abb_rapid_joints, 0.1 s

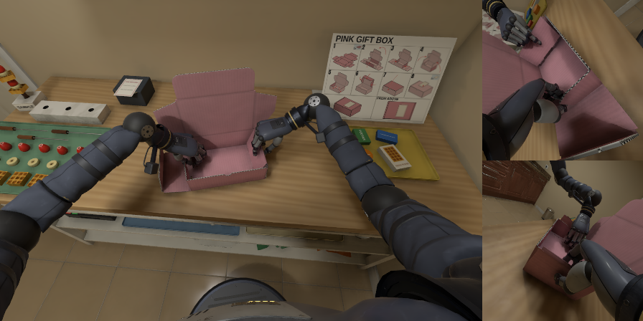R joints 37 24 -24 72 89 -89 -77, 533 -127 58, -3 33 -94, -8 94 34, 8, tips 16 30 122, 16 58 125, 6 47 63, -10 43 56, -22 41 51. L joints 48 33 -58 90 67 -66 -46, 550 112 28, 20 17 -97, -10 98 15, 7, tips 21 -57 117, 23 -70 124, 4 -86 125, -12 -87 121, -27 -85 110. Torso joints 720. Base. Head -8 54. Camera 115 -8 603, 59 -8 -81, -14 -99 0
T_ROB_R: MoveAbsJ [36.6,24.0,-24.1,72.3,89.2,-88.6,-76.9], vmax, fine, tool0;
T_ROB_R: g_MoveTo 7.8;
T_ROB_R: Set_thumb [16.3,29.8,122.2];
T_ROB_R: Set_index [15.8,57.7,125.3];
T_ROB_R: Set_middle [6.5,47.4,62.9];
T_ROB_R: Set_ring [-9.8,43.1,56.3];
T_ROB_R: Set_little [-21.7,41.5,50.9];
T_ROB_L: MoveAbsJ [48.4,33.0,-58.2,89.6,66.6,-66.3,-45.8], vmax, fine, tool0;
T_ROB_L: g_MoveTo 6.5;
T_ROB_L: Set_thumb [20.9,-56.6,116.7];
T_ROB_L: Set_index [23.3,-69.8,123.9];
T_ROB_L: Set_middle [4.0,-86.4,125.3];
T_ROB_L: Set_ring [-12.3,-87.1,121.4];
T_ROB_L: Set_little [-27.0,-85.1,110.4];
Set_torso [720.3];
Set_base [0.0,0.0,0.0];
Set_head [-8.0,54.1];

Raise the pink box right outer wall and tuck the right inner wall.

T_ROB_R: MoveAbsJ [36.2,23.3,-24.1,68.0,89.2,-88.6,-79.5], vmax, fine, tool0;
T_ROB_R: g_MoveTo 0.0;
T_ROB_R: Set_thumb [17.9,50.9,115.2];
T_ROB_R: Set_index [21.6,30.2,111.5];
T_ROB_R: Set_middle [6.6,44.7,63.0];
T_ROB_R: Set_ring [-9.9,43.3,56.2];
T_ROB_R: Set_little [-20.9,41.7,51.6];
T_ROB_L: MoveAbsJ [48.7,32.0,-58.8,87.7,66.4,-66.8,-46.3], vmax, fine, tool0;
T_ROB_L: g_MoveTo 0.0;
T_ROB_L: Set_thumb [21.8,-74.9,104.1];
T_ROB_L: Set_index [21.6,-53.3,120.0];
T_ROB_L: Set_middle [4.0,-87.0,125.3];
T_ROB_L: Set_ring [-12.4,-87.7,121.4];
T_ROB_L: Set_little [-27.3,-86.4,109.4];
Set_torso [718.3];
